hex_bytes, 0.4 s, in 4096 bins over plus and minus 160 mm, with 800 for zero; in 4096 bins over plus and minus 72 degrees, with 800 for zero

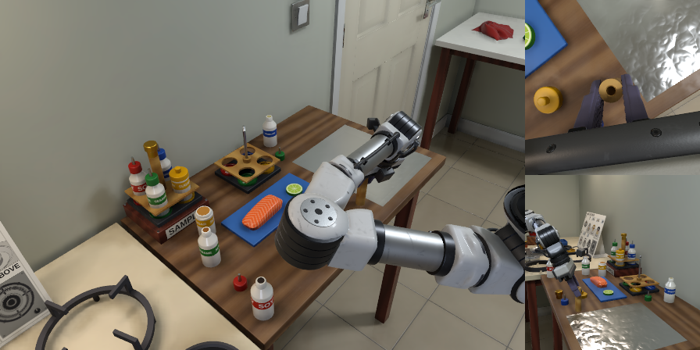R 221 659 804, -17 90 40, 92 0 40, 22. Base. Camera 735, -3 62 79, 100 5 0

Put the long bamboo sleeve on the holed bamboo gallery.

9B571C6C28147FF7DBE2A800800800
